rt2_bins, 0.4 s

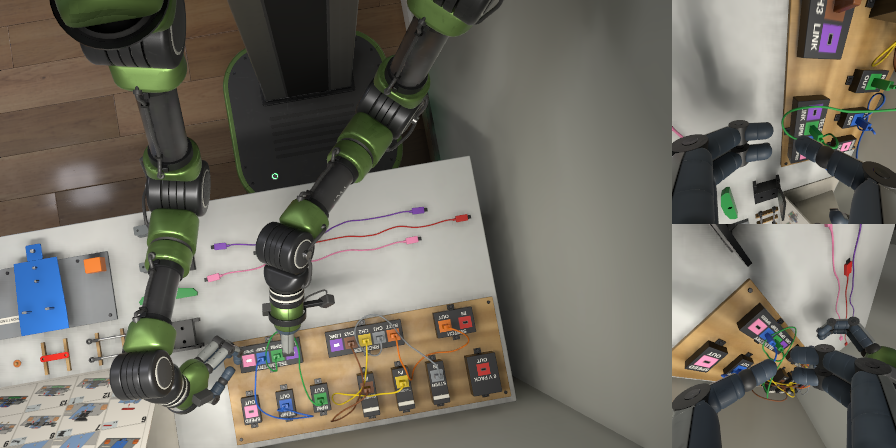R 581 -224 111, -15 61 -78, -82 37 44, 13, tips 0 -15 129, 12 15 131, -12 15 131. L 534 -130 64, 30 -16 -94, 95 -4 31, 21, tips 0 19 129, 12 -19 131, -12 -18 131. Base. Camera 461 -22 1401, -7 2 -100, 17 98 0

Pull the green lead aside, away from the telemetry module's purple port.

0 128 128 128 128 128 128 228 128 128 128 128 128 128 128 128 128 129 126 120 129 132 131 214 128 128 128 128 128 128 128 128 128 128 128 128
